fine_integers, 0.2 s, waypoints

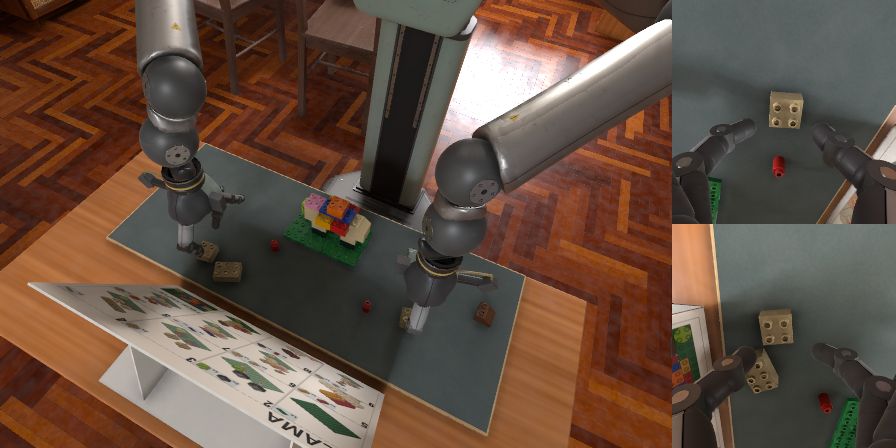R 639 -146 69, 0 0 -100, -99 -17 0, 45, tips 0 -32 145, 23 102 129, 0 31 147, -23 97 134. L 589 247 64, 1 0 -100, 98 21 1, 45, tips 0 32 145, 23 -103 129, 0 -31 147, -23 -103 129. Base. Camera 922 233 688, -55 -23 -80, -45 89 5
63890,-14582,6917,-23977,20290,89,4527,0,-3229,14518,2303,10218,12946,0,3067,14683,-2303,9748,13362,58872,24691,6354,19729,24314,64,4514,0,3204,14466,2303,-10251,12903,0,-3081,14667,-2303,-10261,12907,0,0,0

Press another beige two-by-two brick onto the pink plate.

64561,-15214,6481,-23944,20192,0,4541,0,-3273,14525,2303,10228,12936,0,3044,14691,-2303,10204,12882,58839,24764,6354,19893,24252,40,4532,0,3249,14473,2303,-10237,12922,0,-3057,14676,-2303,-10224,12942,-3,-71,-2
